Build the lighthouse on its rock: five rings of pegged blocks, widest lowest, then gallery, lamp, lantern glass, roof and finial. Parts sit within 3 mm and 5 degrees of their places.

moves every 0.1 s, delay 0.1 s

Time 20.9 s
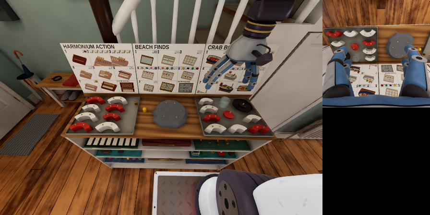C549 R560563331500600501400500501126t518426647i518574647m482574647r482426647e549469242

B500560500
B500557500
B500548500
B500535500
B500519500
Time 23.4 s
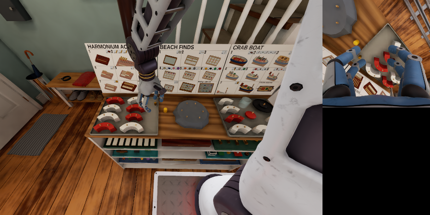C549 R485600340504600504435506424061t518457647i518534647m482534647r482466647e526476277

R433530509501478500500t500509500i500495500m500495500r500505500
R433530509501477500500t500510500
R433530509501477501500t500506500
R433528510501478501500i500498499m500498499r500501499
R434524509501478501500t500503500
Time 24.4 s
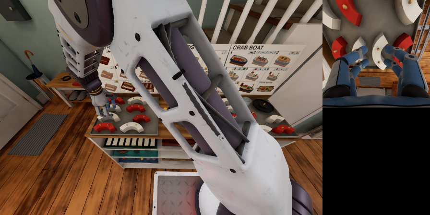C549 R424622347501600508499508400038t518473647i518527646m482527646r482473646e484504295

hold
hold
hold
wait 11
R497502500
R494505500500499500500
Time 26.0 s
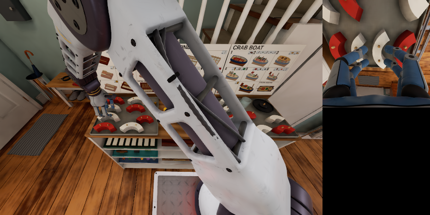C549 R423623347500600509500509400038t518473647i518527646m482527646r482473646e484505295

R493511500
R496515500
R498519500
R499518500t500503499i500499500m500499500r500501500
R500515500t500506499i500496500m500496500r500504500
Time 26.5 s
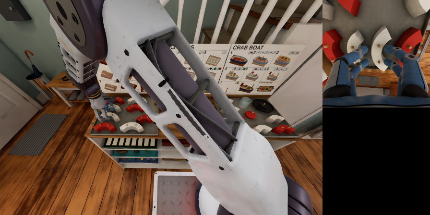C549 R421628348500600509501509400038t518473647i518527646m482527646r482473646e481509296

R500510500t500506500
Ri500496500m500496500r500504500
R500502500t500504500i500496500m500496500r500504500
Rt500500499i500501500m500501500r500504500
Rr500504500
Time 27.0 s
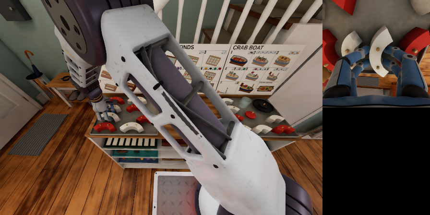C549 R421633347500600509501509400028t518479647i518523646m482523646r482478646e480511297

Rt500508498i500491498m500491498r500508498
Rt500520493i500473490m500473490r500524490
Rt500529486i500459479m500459479r500538479
Rt500531484i500457476m500458476r500541476
R500499500t500530484i500458476r500540476
R500493500
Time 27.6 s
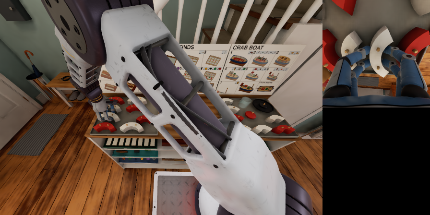C549 R421633347500600509501509400024t519481646i518522646m482521646r482481646e480511297

R502485500500501500500
R509473499500507500500r500539477
R519466499500515499500
R534469498500526499500
R548480498500536500500
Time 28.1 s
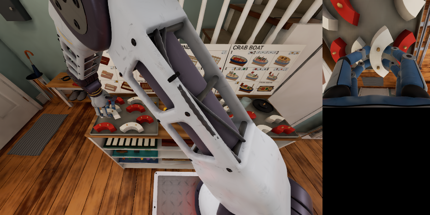C549 R426622347501600509487509401024t519482646i518522646m482521646r482481646e484505295

R559490498500543500500
R563496497499547500500
R565499497499549499500
R565499497500549499500
R565500497500549499500
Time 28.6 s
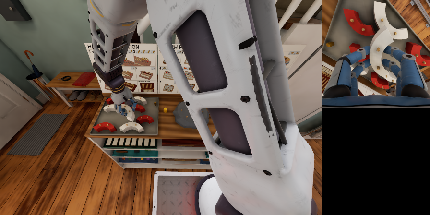C549 R457618346506600505420508440024t519482646i518522646m482521646r482481646e500492293

R565500497500549500500
R565500497500549500500
R565499497500549499500
R565499497500549499500
R565499497500549499500
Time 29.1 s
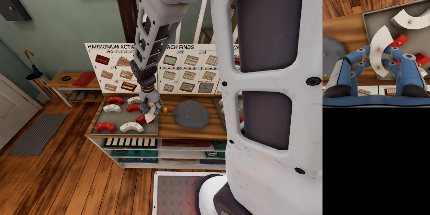C549 R491618344507600499403507522024t519482646i518522646m482521646r482481646e517484292

R565499497500549499500
R565500497500549499500
R565500497500549500500
R564500496500548500500
R559500497500544499500
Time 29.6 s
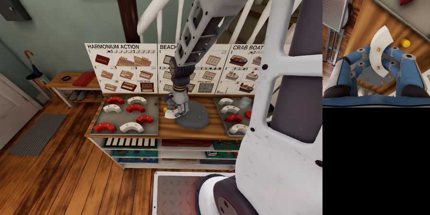C549 R524618343503600493454507589024t519482646i518522646m482521646r482481646e534480292

R551502498500538499500
R536505498500527499500
R522506499500516499500
R510505500500508499500
R505503500500504499500
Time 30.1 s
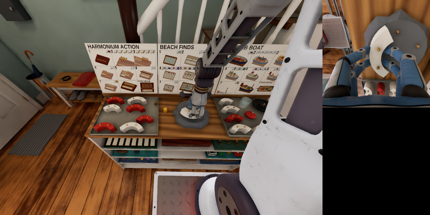C549 R544620341499600493504507600024t519482646i518522646m482521646r482481646e545479292

hold
hold
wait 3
R501501500
R502503499501499500500
R503505499
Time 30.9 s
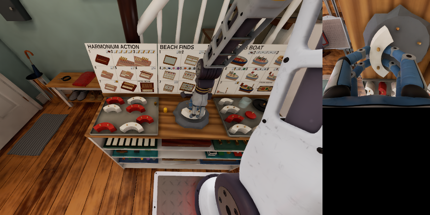C549 R545621341500600493506507600024t519482646i518522646m482521646r482481646e546480293

R503505499501499501500
R502505500
R501504499
R500504500
R500505500501500500500
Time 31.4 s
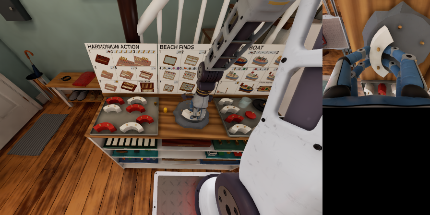C549 R546623341499600494505506600024t519482646i518522646m482521646r482481646e547481295

R499505500
R499505500
R500503500
hold
hold
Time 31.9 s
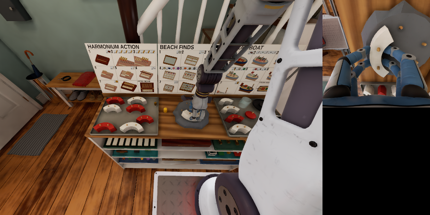C549 R546625341499600495505506600025t519481646i518522646m482522646r482481646e547481296

R500501500t500516494i500476491m500477491r500521492
R500500500t499500500i500499500m500499500r500501500
Rt500499500i500501500m500501500r500499500
hold
Rt500500499
Rt500499500i500500499m500500499r500500499
Rt500496500i500503500m500503500r500497500
Rt500496500i500504500m500504500r500496500
R500499500
R500494500t500498500i500501500m500501500r500497500
R499487500t500498500m500501500r500497500
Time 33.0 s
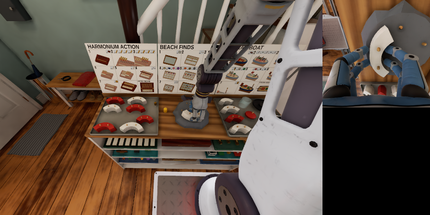C549 R546625341499600495505505600036t519475646i518528646m482527646r482475646e547481295

R497478499t500498501r500498501
R492472499t500498501r500498501
R480478497502500500500
R467488496504499499500
R453496493505499499500
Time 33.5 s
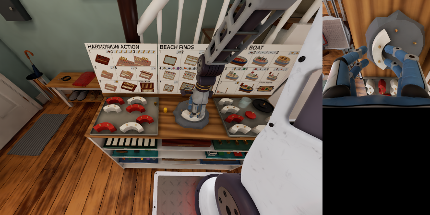C549 R542615341499600496505504600039t519473647i518527646m482528646r482472647e545477286

R444499492506499500500
R439501490507499500500
R438500490507499500500
R437500490507499500500
R437500491507499501500
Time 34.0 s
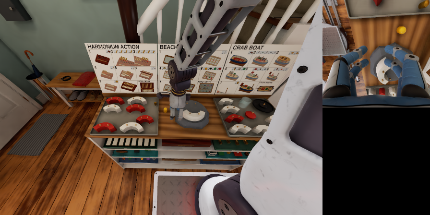C549 R514614337501600507503493600039t519472647i518527646m482528646r482472647e534475280

R437501491507499501500
R437501491507499501500
R436503491507499500500
R438506491507499500500
R443513492506499501500
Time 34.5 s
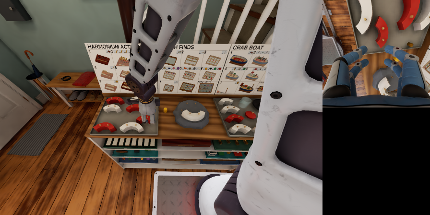C549 R478615332501598521501479598039t519472647i518527646m482528646r482472647e515479277

R452518493505499501500
R466517495503500501500
R479512497502500501500
R490507499
R495503500
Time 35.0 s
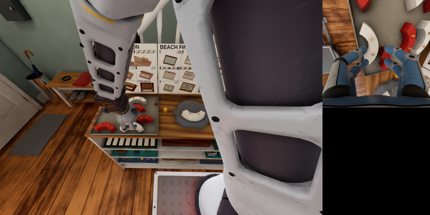C549 R460621329501596527500473596039t519472647i518527646m482528646r482472647e504484279

R499501500
hold
hold
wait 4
R501500500
hold
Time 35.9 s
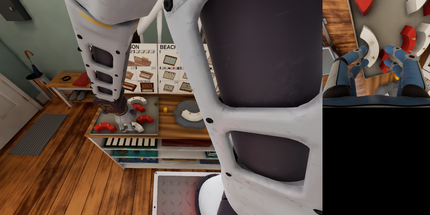C549 R459622329500596527500473596039t519472647i518527646m482528646r482472647e503485279

hold
hold
R499503500501499500500
R498507500
R498513500
R499517500
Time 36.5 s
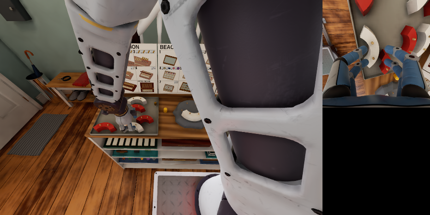C549 R459623329500596528499472596039t519472647i518527646m482528646r482472647e502485280

R500519500
R501519500t500502500i500499500m500499500r500502500
R500515500t500505500i500496500m500496500r500505500
R500510500t500505500
R500505500t500505500i500496500m500496500r500505500
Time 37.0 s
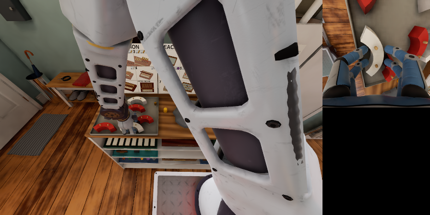C549 R458632329500596528499472596036t519474647i518526646m482527646r482474647e496490283

R500502500t500505500i500496500m500496500r500505500
Rt500501500i500501500m500500501r500501500
Rt500511496i500484495m500484495r500516494
Rt500522490i500467486m500468486r500532485
Rt500531484i500457476m500457476r500542476
